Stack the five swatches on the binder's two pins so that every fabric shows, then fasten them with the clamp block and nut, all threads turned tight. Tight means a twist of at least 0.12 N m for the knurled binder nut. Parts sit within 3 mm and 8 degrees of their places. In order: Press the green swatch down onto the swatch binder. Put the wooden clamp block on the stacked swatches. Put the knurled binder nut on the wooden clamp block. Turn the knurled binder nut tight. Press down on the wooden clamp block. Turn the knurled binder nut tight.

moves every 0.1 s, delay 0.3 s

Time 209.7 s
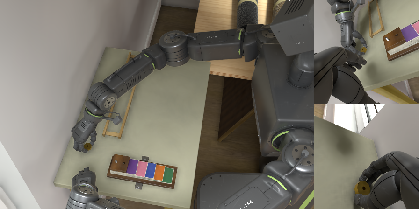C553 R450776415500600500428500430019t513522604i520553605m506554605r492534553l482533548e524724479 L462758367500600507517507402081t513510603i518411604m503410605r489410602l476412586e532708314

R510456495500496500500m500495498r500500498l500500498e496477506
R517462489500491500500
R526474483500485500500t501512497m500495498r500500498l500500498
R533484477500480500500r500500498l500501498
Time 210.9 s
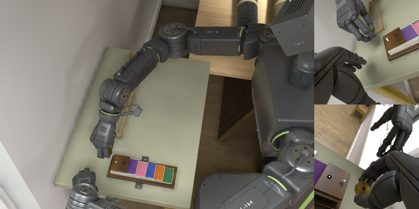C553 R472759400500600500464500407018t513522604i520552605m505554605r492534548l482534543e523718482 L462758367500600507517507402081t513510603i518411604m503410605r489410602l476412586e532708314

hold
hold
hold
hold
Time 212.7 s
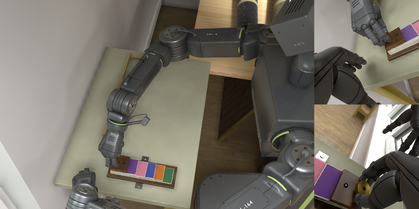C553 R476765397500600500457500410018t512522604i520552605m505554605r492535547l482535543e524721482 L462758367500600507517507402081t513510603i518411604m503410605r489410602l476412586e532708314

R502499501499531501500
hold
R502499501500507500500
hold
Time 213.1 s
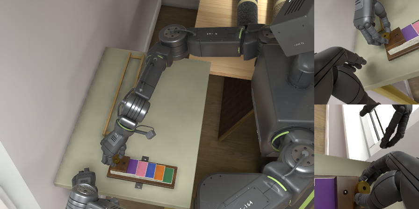C553 R476766397500600500421500438018t512523604i520553606m505555605r491536547l482535543e523720482 L462758367500600507517507402081t513510603i518411604m503410605r489410602l476412586e532708314

hold
hold
Rt501505499i499496499m500496499
Rt500499500i500499500m500499500
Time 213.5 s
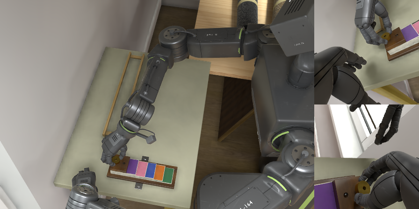C553 R476765397500600500415499447018t513523604i520553606m505555605r491536547l482535543e523720481 L462758367500600507517507402081t513510603i518411604m503410605r489410602l476412586e532708314

Ri500501500m500501500
Rt500499500i500502500m500502500
Rt500498500i500502500m500502500
Rt500497500i500503500m500502500
Rt500492500i500510499m500509499r500498502l500499503
Rr500498503
Rm500506500r500499505l501498505
Rr500499504l500500503
Rl500500503
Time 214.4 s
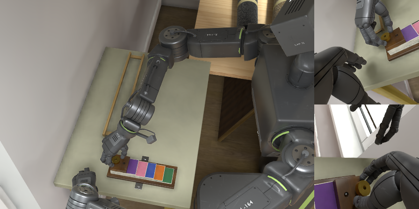C553 R477765397500600500415500447032t512517604i520561605m506562605r491535548l482534544e523720481 L462758367500600507517507402081t513510603i518411604m503410605r489410602l476412586e532708314

Rr500500502l500500501
R502499502r500500502l500500501
R505500504
R508500506r500500502l500500501
R510500507
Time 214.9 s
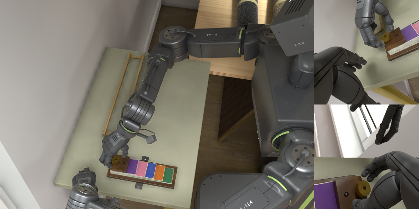C553 R477765397500600500415500447040t512513604i520566605m506566605r491534553l482534548e523720481 L462758367500600507517507402081t513510603i518411604m503410605r489410602l476412586e532708314

R508499511501499499500l501500501
R502499515501497499500
R498499520500495499500
R499500522500494500500i499496500m499496499l500499500
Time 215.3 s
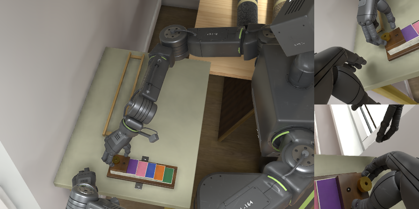C553 R479766398500600500415500447040t512513604i520566605m506567605r491534555l481534549e524721483 L462758367500600507517507402081t513510603i518411604m503410605r489410602l476412586e532708314

R503500521500494500500i498493500
R509500516500494500500i497489500m500499500
R514500509500494500500i498487500m500501500
R518499501500494500500i500488500
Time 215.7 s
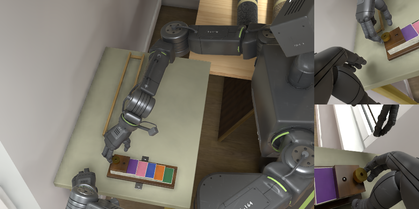C553 R478766403500600500418500442044t512513604i521574605m505565605r491534556l482533550e525720487 L462758367500600507517507402081t513510603i518411604m503410605r489410602l476412586e532708314

R518499494500493500500
R518500488500493500500
R514500485500493500500i501502500e497499492
R511500483500493499500i501505500e496499489
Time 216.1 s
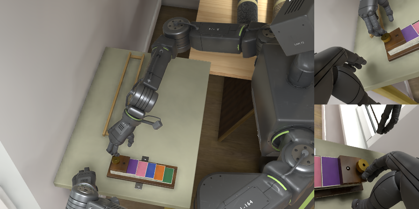C553 R482766406500600500422500437038t512513604i518561605m505566605r491534556l482533550e527721492 L462758367500600507517507402081t513510603i518411604m503410605r489410602l476412586e532708314

R506501481500493499500m501503501e495499486
R500501482500493499500m502506502e495499486
R493502487500494500500m502508502
R486502493500494500500i500501500m502509503
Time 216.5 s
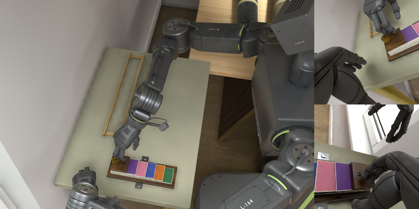C553 R486765402500600500427500432036t512513604i520563605m504561603r491534556l482533550e526720491 L462758368500600507517507402081t513510603i518411604m503410605r489410602l476412586e532708314

R482501501500494500500m501508502
R480499507500494500500
R480499513500494500500
R481500518500494500500m498499500
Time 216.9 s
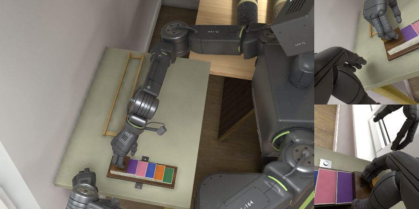C553 R485766398500600500431500427039t512513604i520565605m506565605r491534556l482533550e525720487 L462758367500600507517507402081t513510603i518411604m503410605r489410602l476412586e532708314

R485500520500494500500m498496499
R490500522500494501500m498496499
R497500520500494501500i498493500m499496499
R505500518500494500500i498490500
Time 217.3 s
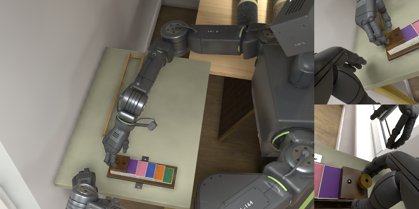C553 R478766401501600500438501422044t512513604i522570605m507571606r491534556l482533550e525720486 L462758367500600507517507402081t513510603i518411604m503410605r489410602l476412586e532708314

R512499512500494500500i499488500
R518499506500494500500i500488499
R521499499500493500500
R521500494500493500500
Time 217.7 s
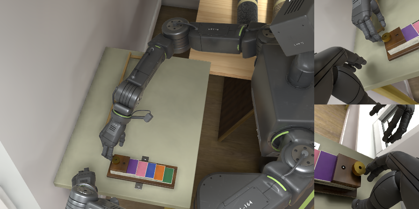C553 R476766407500600500443500418042t512513604i519570605m505566605r491534556l482533550e526720490 L462758367500600507517507402081t513510603i518411604m503410605r489410602l476412586e532708314

R518500490500493500500i501502500
R516501486500494499500i501504501e497499493
R511501483500493499500i500505501
R505501482501493499500m502507501
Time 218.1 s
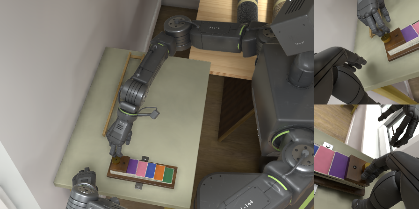C553 R482766407500600500448500414036t512513604i519560604m504564605r491534556l482533550e527720494 L462758367500600507517507402081t513510603i518411604m503410605r489410602l476412586e532708314

R496501485501493500500m502508502
R488501490500493500500m501509502
R483501496500494500500
R479500501500494500500m499505501
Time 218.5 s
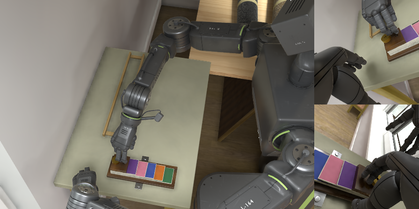C553 R485766402500600500455500411037t512513604i520565605m506561604r491534556l482533550e526720491 L462758367500600507517507402081t513510603i518411604m503410605r489410602l476412586e532708314

R477500507500494500500
R477500511500494500500m498499500
R481500515500494500500m498497500
R486499518500495501500m499496499
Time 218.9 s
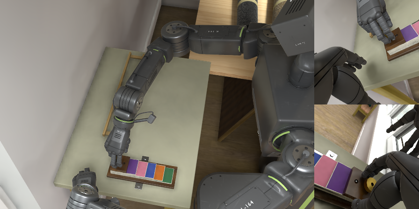C553 R480766400501600500462501408042t512513604i519566605m507572606r491534556l482533550e525720486 L462758367500600507517507402081t513510603i518411604m503410605r489410602l476412586e532708314

R493499519500495501500i499493499m500496499
R501499518500494500500i499491499
R505500514500495500500i500489499
R507499508i501490500
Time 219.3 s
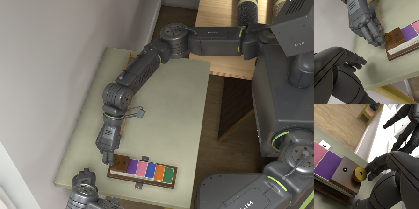C553 R474766403501600500468500405045t512513604i520573605m505568606r491534556l482533550e524721485 L462758367500600507517507402081t513510603i518411604m503410605r489410602l476412586e532708314

R505500504i501494500
hold
Ri501501500
Ri501502500
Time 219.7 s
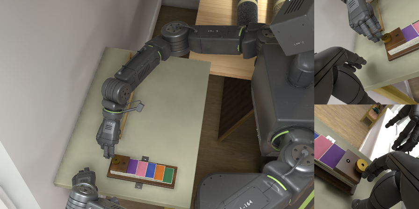C553 R474766408500600500473500404038t512513604i519562605m505566605r491534556l482533550e525721488 L462758367500600507517507402081t513510603i518411604m503410605r489410602l476412586e532708314

Ri501503501
R504499501i501504501
R506499501i501505501
R508500501i501505500
R509500500i501506500
